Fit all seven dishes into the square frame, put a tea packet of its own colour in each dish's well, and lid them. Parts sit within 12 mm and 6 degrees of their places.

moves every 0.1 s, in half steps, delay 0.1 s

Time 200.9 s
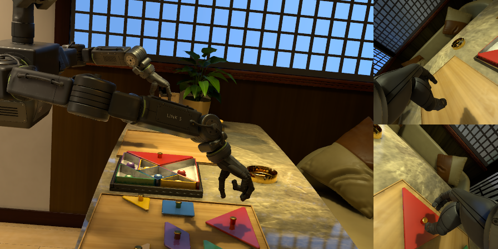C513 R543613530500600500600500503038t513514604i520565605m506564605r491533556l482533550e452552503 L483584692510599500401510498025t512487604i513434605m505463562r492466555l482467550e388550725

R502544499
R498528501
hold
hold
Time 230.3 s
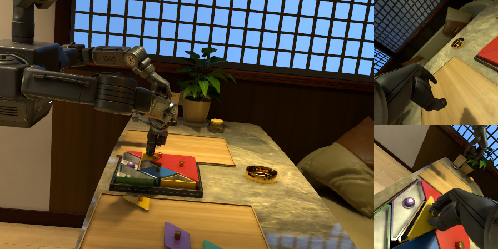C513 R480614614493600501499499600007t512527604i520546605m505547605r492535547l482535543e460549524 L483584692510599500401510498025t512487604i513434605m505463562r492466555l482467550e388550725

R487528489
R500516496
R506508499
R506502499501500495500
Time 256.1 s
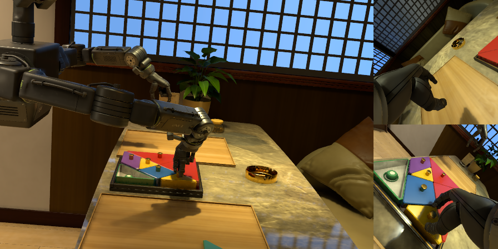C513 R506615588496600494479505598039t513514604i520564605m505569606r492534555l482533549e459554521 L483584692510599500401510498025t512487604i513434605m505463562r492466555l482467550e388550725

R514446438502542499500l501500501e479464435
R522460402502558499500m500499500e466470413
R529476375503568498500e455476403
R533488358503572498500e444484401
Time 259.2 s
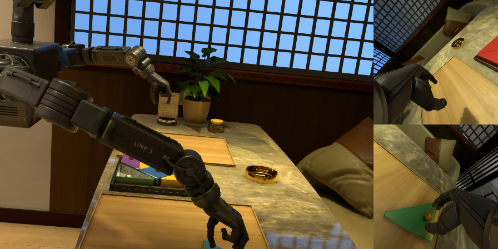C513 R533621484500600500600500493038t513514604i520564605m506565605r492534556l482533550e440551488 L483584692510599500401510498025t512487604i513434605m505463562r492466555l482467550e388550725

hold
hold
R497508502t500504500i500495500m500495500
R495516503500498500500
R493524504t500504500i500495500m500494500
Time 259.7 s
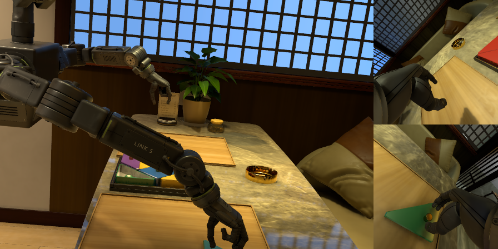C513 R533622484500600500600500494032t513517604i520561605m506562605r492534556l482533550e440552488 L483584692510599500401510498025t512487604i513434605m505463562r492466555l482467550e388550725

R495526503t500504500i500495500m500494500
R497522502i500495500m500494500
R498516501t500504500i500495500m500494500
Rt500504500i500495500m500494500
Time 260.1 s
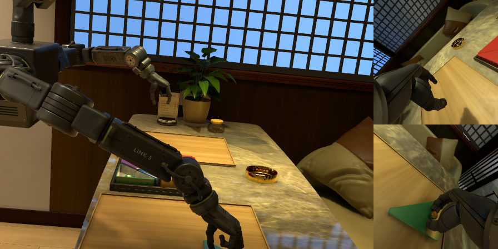C513 R532626485500600500600500494021t513521604i520555605m506554606r492534556l482533550e440554488 L483584692510599500401510498025t512487604i513434605m505463562r492466555l482467550e388550725

Rt499504500i500494500m500494500
Rt499504500i500494500m500495500
Rt500504500m500499500
Rt500504500
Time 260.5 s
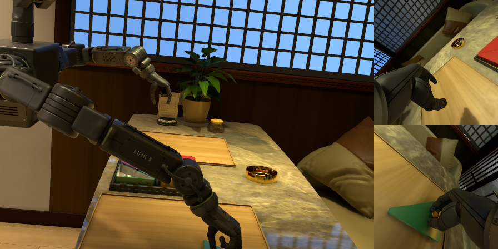C513 R533627485500600500600500494011t512525605i520548606m506550606r492534556l482533550e440554489 L483584692510599500401510498025t512487604i513434605m505463562r492466555l482467550e388550725

Rt500502499i500498499m499497499
Rt501506498i499496498m499494498r500500499l500500499
R497500499t501511497i499494498m499492497r500500497l500500498
R497494499
R497484499t501508498i499497499m500495498l501500498
R497468499r500500498l501500498e501478497
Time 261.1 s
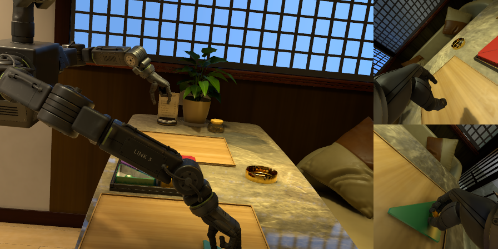C513 R532627485500600500600500494007t513527604i520546605m505549605r492534553l482533548e440554488 L483584692510599500401510498025t512487604i513434605m505463562r492466555l482467550e388550725

R497450499t500508498r500500498
R497426499r500500498l500500498
R495408503
R485400521t500510497i500496499m500494497r500500498l500500498
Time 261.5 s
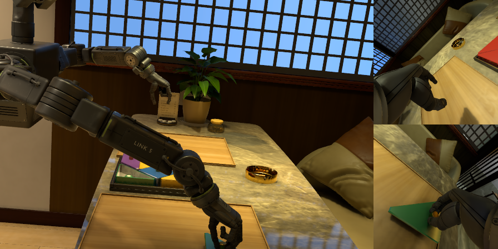C513 R532618484500600500600500494008t513527604i519546605m505549606r492533551l482533546e438548486 L483584692510599500401510498025t512487604i513434605m505463562r492466555l482467550e388550725

R470402544502500499500t500511496i499495498m500493497r500500498e461454470
R453426573t500512496l500501498
R437452597r500501498e451478466
R428476612503500498500e459492471
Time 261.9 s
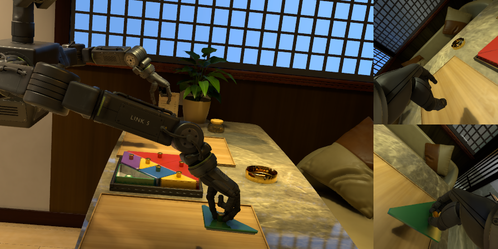C513 R528603492501600500600499494007t512527604i519546605m505549606r492533549l482534544e431541481 L483584692510599500401510498025t512487604i513434605m505463562r492466555l482467550e388550725

R425490618r500501499l500501499e465498477
R424496621502500496500e473498483
R422500622503498498500e485500490
R422500622503498498500m499492496r500501500e497494499
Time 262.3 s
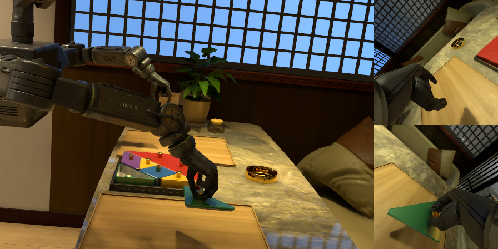C513 R515602512502600501600498494007t512527604i519546605m505549606r492534547l482535543e426540478 L483584692510599500401510498025t512487604i513434605m505463562r492466555l482467550e388550725

R422498622
R422498622503500498500
R422500622
R424500621504498500500r499501499
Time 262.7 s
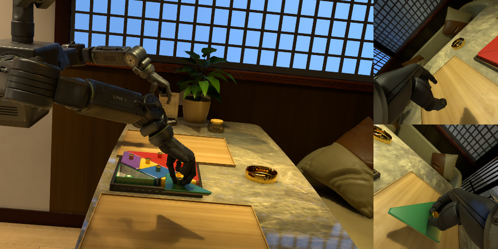C513 R503601532504600502600496494007t512527604i519546605m505548605r492535547l482535542e428539479 L483584692510599500401510498025t512487604i513434605m505463562r492466555l482467550e388550725

R424500621504498500500e547492535
R423500619504498500500e556488546
R423500619503500498500e566476563
R423500619503500498500e572478573
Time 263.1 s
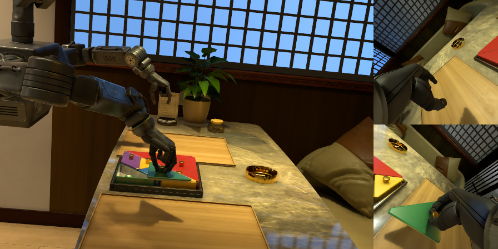C513 R490602553505600504600496494007t512527604i519546605m505548605r491536547l482535542e436537486 L483584692510599500401510498025t512487604i513434605m505463562r492466555l482467550e388550725

R423500619e578458598
R423502619503498498500e577442619
R424506617e572430641
R431516603e559436644
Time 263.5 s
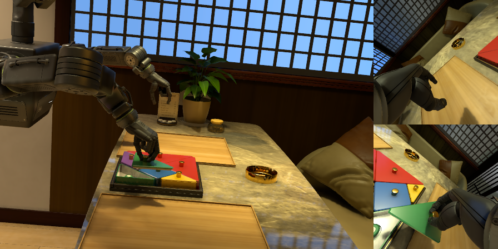C513 R477602573506600506600494495007t512527604i519546605m505548605r491536547l482535542e449529505 L483584692510599500401510498025t512487604i513434605m505463562r492466555l482467550e388550725

R443526584502500499500e545452639 L497498499
R462536556e530470611
R478544530e520486579
R490538511e512500547
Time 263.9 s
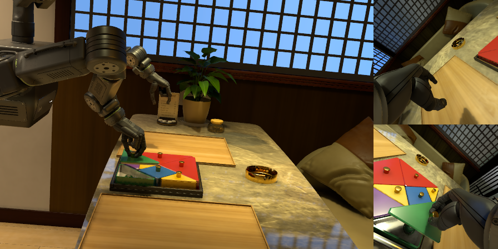C513 R469607587507600506600493495007t512527604i519546605m505548605r491536547l482535542e456523525 L483584693510599500401510498025t512487604i513434605m505463562r492466555l482467550e388550725

R496528500e509508523
Re504508507
R499506498t499511496i500497499
hold
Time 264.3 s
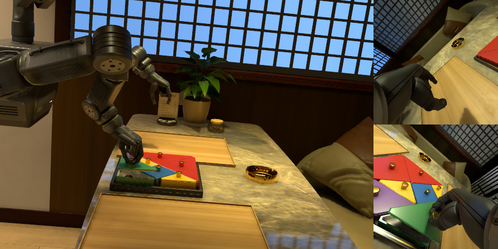C513 R468612588507600507600493495007t512527604i519546605m505548605r491536547l482535542e457524528 L483584692510599500401510498025t512487604i513434605m505463562r492466555l482467550e388550725

hold
hold
hold
hold
hold
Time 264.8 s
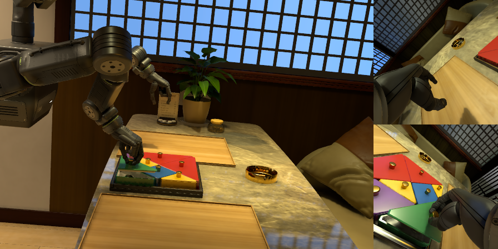C513 R468612588507600507600494495007t512527604i520546605m505549605r491536547l482535542e457524528 L483584692510599500401510498025t512487604i513434605m505463562r492466555l482467550e388550725

R498498497
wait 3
R494514509503500498500
R492528517506502499500
R492534517506502499500
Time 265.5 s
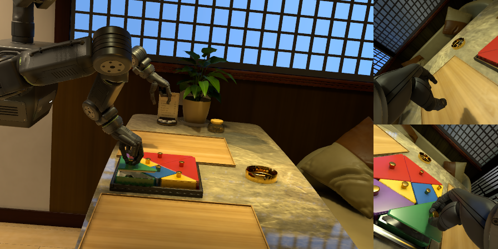C513 R468613588507599507600493495007t512527604i520546605m505549605r491536547l482535542e458526529 L483584692510599500401510498025t512487604i513434605m505463562r492466555l482467550e388550725

R495528508
R493516497e504512507
R489506490
R492502491498498501500
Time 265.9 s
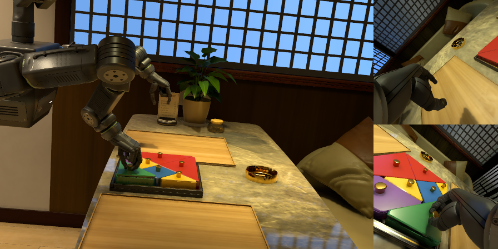C513 R467618590508599509600493494007t512527604i520545605m505549605r491536547l482535542e459530531 L483584692510599500401510498025t512487604i513434605m505463562r492466555l482467550e388550725

R495502496496500505500
R500504500494500506500
R501506502492500507500
hold
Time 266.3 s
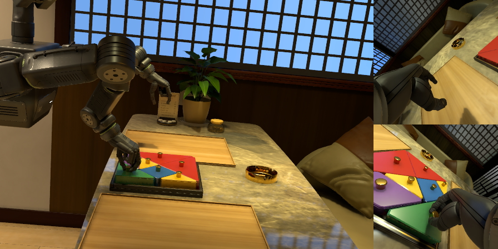C513 R466618589505600507600495494007t512527604i520545605m505549605r491536547l482535542e459529531 L483584692510599500401510498025t512487604i513434605m505463562r492466555l482467550e388550725

hold
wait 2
Rt500506498i499498499m500496498
Rt500501500i500501500m500499500
R499500498t500499500m500501500
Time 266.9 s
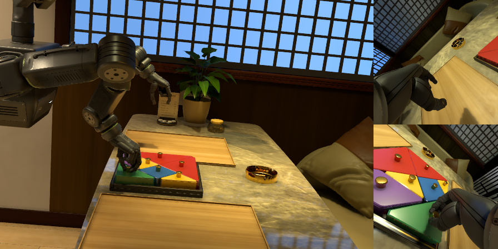C513 R467619589504600505600497494009t512526604i520546605m505549605r491536547l482535542e459529532 L483584692510599500401510498025t512487604i513434605m505463562r492466555l482467550e388550725

Rt500498500i500502500m500502500
Rt500498500i500502500m500503500
Rt500497500i500503500m500503500
Rt500490500i500512500m500511500r500499503l500499502
Rt501482501i500517501m500518500l500499504
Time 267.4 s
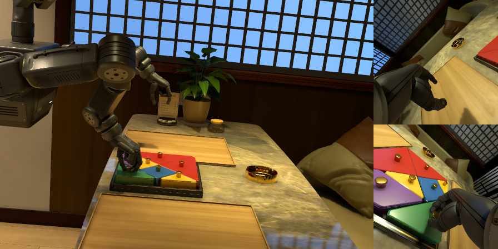C513 R467619589503600505600497494017t512523604i520551605m505554605r491536547l482535543e459529532 L483584692510599500401510498025t512487604i513434605m505463562r492466555l482467550e388550725

Rt501479500i500516501r500499506l500499503
Rt501481499m501507500l501499505
Rt501487499i500504500
Rr500500502
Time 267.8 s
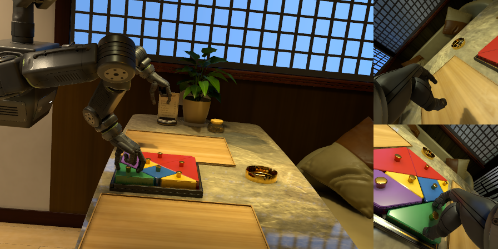C513 R467619589503600505600497494054t513501603i520567606m505568605r491534553l482533548e459529532 L483584692510599500401510498025t512487604i513434605m505463562r492466555l482467550e388550725

Rt500505501
Rt499510501r500500501l500500501
Rt499510501
Rt500504501i500497500m500497500r500499501
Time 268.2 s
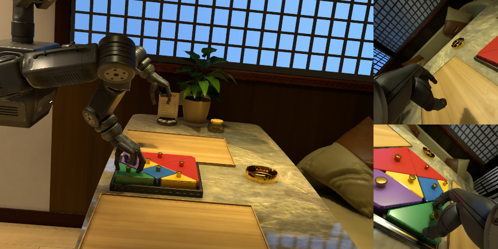C513 R466619589503600505600497494049t513506604i520568606m506568605r491534555l482533550e459529532 L483584692510599500401510498025t512487604i513434605m505463562r492466555l482467550e388550725

Rt500506500i500495499m500496499r500500499l500500499
Rr500500498l501500498
hold
R499498498t500504500i500505501m500503501r500500501l500500501
R499492498m500504501
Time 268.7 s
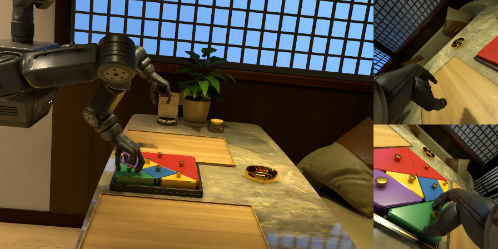C513 R466619589503600505600497494043t513508605i520563605m506565604r491534553l482533548e459529532 L483584692510599500401510498025t512487604i513434605m505463562r492466555l482467550e388550725

R499484498t500504500i500504500
R499470498r500500501
R498454497t500500499e487462489
R501438486500498500500t500499500e476448472
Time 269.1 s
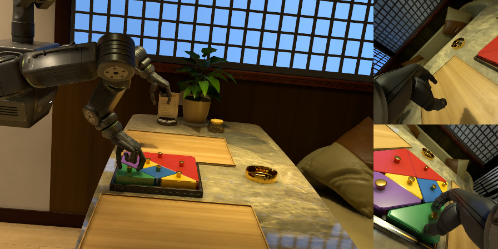C513 R467616589503600505600497494044t513512605i520568605m506568605r491534555l482533550e458526530 L483584692510599500401510498025t512487604i513434605m505463562r492466555l482467550e388550725

R506426468499494498500e463438447
R516416446499490498500e446434416
R524412427498486497500e429436391
R529412412498482497500e413448373
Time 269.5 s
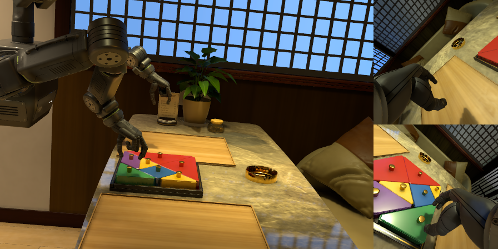C513 R469603584504600505600496498045t513510605i520568605m506568605r491534555l482533550e450515518 L483584693510599500401510498025t512487604i513434605m505463562r492466555l482467550e388550725

R533416405498480497500e406488353
R534422398498480497500e401532340
R529430389497478495500e392568338
R526440381497478495500e386592351
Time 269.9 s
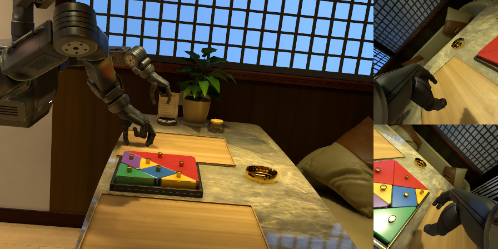C513 R474589568505600504599494509045t513510605i520568605m506568605r491534555l482533550e433517492 L483584692510599500401510498025t512487604i513434605m505463562r492466555l482467550e388550725

R528450377497476495500e385600376
R531464381497478495500e393594406
R531480390496480493500
R526494407497482495500
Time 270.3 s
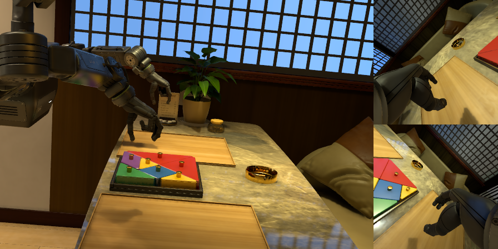C513 R480581548508600504597492523045t513510605i520568605m506568605r491534555l482533550e415532474 L483584692510599500401510498025t512487604i513434605m505463562r492466555l482467550e388550725

R519506428497486495500
R514512449496490498500
R508514467
R504512484
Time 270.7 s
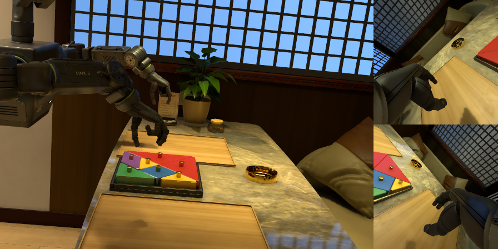C513 R483582536510599503595490530045t513510605i520568605m506568605r491534555l482533550e408539470 L483584692510599500401510498025t512487604i513434605m505463562r492466555l482467550e388550725

R500506493
hold
hold
hold
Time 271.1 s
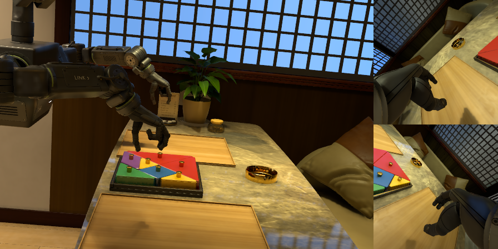C513 R484583535510600503595490531045t513510605i520568605m506568605r491534555l482533550e407539470 L483584692510599500401510498025t512487604i513434605m505463562r492466555l482467550e388550725

hold
hold
R498498501
hold
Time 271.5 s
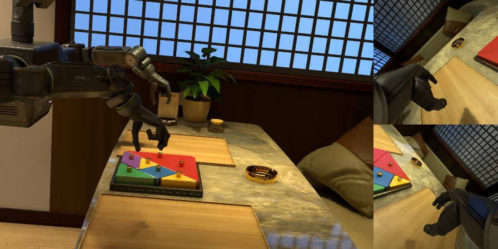C513 R484583535510600503595490531045t513510605i520568605m506568605r491534555l482533550e407539470 L483584692510599500401510498025t512487604i513434605m505463562r492466555l482467550e388550725

hold
hold
hold
hold
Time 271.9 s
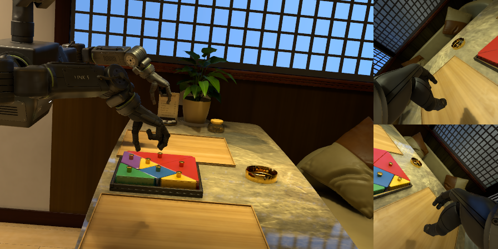C513 R484583535510600503595490531045t513510605i520568605m506568605r491534555l482533550e408539470 L483584692510599500401510498025t512487604i513434605m505463562r492466555l482467550e388550725

done
